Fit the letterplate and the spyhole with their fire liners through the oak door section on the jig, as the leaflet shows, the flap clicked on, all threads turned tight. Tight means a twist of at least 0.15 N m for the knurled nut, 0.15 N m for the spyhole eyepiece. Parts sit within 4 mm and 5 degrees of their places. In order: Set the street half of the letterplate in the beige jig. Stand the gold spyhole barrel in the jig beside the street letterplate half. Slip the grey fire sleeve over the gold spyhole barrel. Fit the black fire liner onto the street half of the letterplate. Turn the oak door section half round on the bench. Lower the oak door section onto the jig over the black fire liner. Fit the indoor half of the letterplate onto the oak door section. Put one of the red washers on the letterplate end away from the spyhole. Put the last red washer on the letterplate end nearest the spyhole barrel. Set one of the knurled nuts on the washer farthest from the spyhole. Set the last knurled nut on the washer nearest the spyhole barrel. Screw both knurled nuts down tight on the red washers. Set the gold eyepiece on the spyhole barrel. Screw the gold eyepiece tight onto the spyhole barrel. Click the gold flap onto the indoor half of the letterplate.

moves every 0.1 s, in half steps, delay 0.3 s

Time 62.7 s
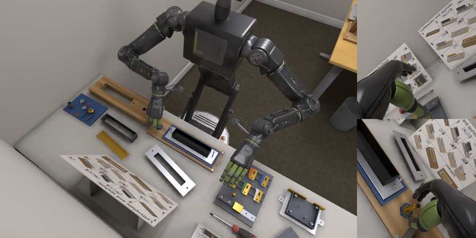C555 R484732407498600498485497401041t515519624i524574625m506575625r490540566l479538559e440699490 L558712334469587461553550569096t515512623i521394624m504394625r487393622l472396602e652694406

R403486532479514513500
R400490531479514513500
R399490529481514512500
R399490529481514512500
R401492528484514509500
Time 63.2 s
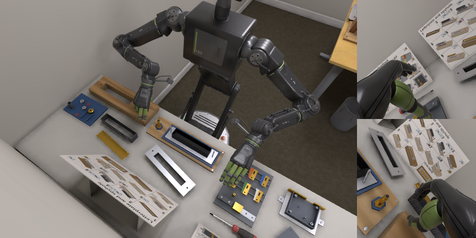C555 R465722412488598485477483404041t515519624i524574625m506575625r490540566l478539560e433691505 L558712334469587461553550569096t515512623i521394624m504394625r487393622l472396602e652694406

R401494528488514507500
R399494529491514504500e498454553
R399496529494514500500e499454544
R399498527497516499500e500464530
R400500525500516496500
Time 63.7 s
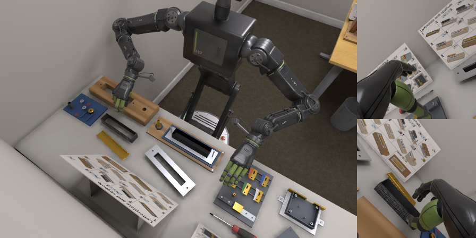C555 R437719419476593473467466412041t515519624i524574625m506575625r490540566l478539560e431681526 L558712334469587461553550569096t515512623i521394624m504394625r487393622l472396602e652694406

R400498525503514492500
R398500525508514488500
R396502526512516486500
R396504526513516484500
R398504525515514483500
